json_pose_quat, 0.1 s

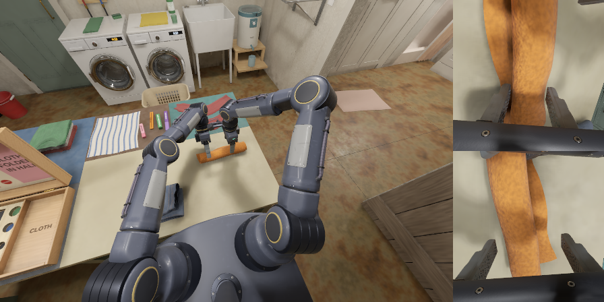R 522 -175 884, 0 0 -100, 100 0 0, 86. L 512 -59 852, -58 0 -81, -81 0 58, 47. Base. Head -16 56. Camera 42 -21 1556, 54 -16 -83, -28 -96 0
{"right": {"position": [0.522, -0.175, 0.884], "rotation": [0.001, -0.706, -0.708, -0.002], "gripper": 0.086}, "left": {"position": [0.512, -0.059, 0.852], "rotation": [0.218, 0.673, -0.673, -0.216], "gripper": 0.047}, "base": [0.000, 0.000, 0.000], "head": [-0.282, 0.971]}

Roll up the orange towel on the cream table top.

{"right": {"position": [0.521, -0.174, 0.871], "rotation": [0.000, -0.698, -0.716, 0.001]}, "left": {"position": [0.511, -0.058, 0.848], "rotation": [0.218, 0.673, -0.672, -0.217], "gripper": 0.048}}
